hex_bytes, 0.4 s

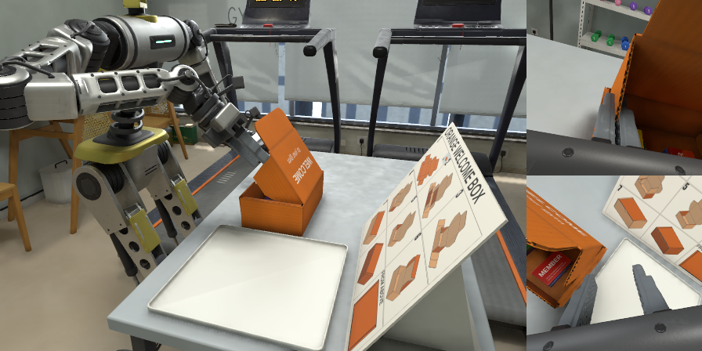R -14 266 751, 70 71 -4, 39 -42 -82, 44. L 75 344 987, 93 21 -31, -31 -2 -95, 2. Base. Camera 1219, 0 38 93, 100 1 0

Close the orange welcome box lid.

9DB8447409A166352998C800800800800800800FF1800800800
